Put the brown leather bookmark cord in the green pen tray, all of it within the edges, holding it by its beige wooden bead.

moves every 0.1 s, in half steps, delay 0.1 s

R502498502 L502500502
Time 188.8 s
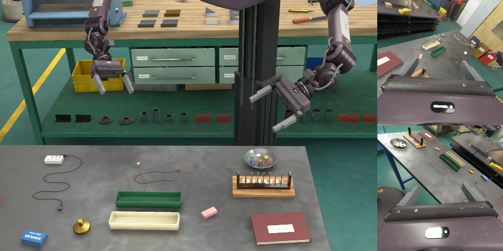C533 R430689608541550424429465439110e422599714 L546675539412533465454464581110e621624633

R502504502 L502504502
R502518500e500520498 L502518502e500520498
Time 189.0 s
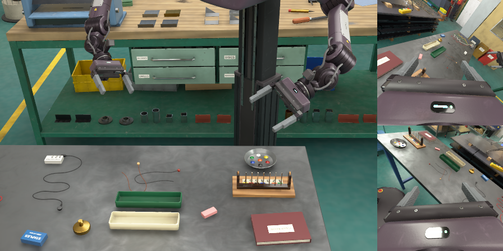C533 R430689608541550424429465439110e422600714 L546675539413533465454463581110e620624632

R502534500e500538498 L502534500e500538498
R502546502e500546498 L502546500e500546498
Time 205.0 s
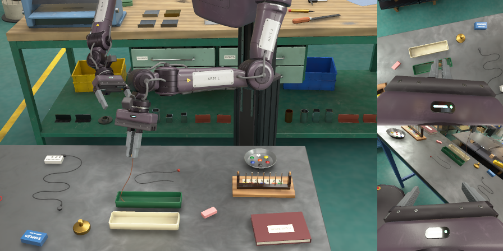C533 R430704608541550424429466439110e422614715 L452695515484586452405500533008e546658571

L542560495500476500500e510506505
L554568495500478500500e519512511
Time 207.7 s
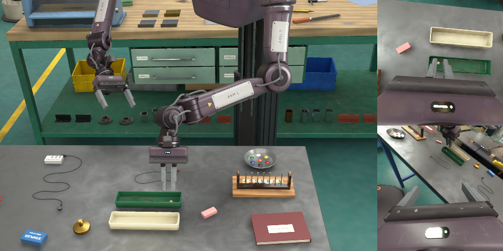C533 R430704608541550424429466439110e422614715 L475718515496586449400500508015e562662574

L485414541500500500540
L485420541500500500540
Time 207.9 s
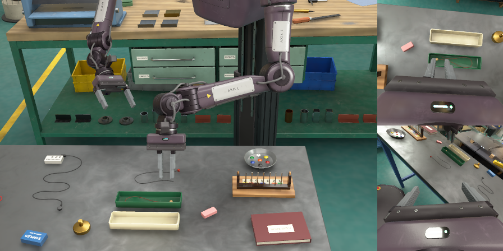C533 R430704608541550424429465439110e422614715 L473709520496586449400500508036e563661572

L486430537500498500540
L490446527500498500535
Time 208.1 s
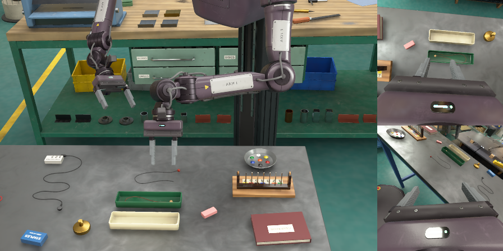C533 R430704608541550424429465439110e422614715 L472701524496586449400500508063e562660569

L495464518
L499480510
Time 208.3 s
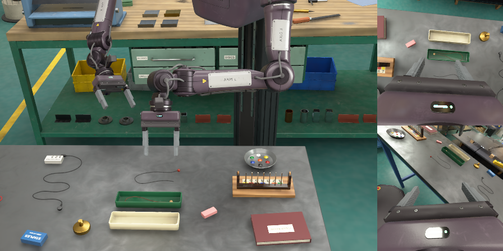C533 R430704608541550424429466439110e422614715 L471697526496586449400500508085e562659568

hold
hold
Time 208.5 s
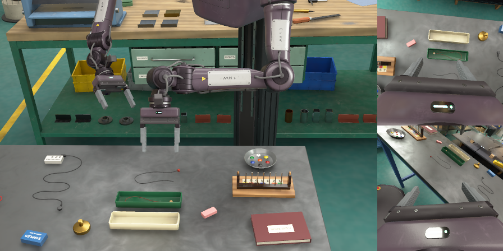C533 R430704608541550424429466439110e422614715 L471696527496586449400500508085e561659568

hold
hold
